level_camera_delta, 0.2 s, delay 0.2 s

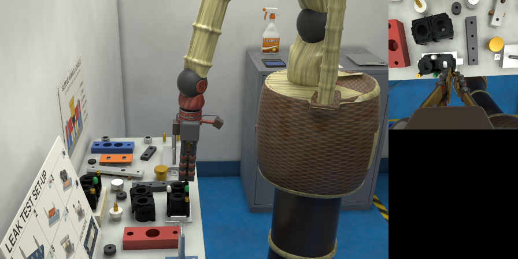R -21 666 1172, -6 100 -1, -4 1 100, 10. Camera 1611, 0 41 91, 100 0 0

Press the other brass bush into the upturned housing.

R501507500500500500490
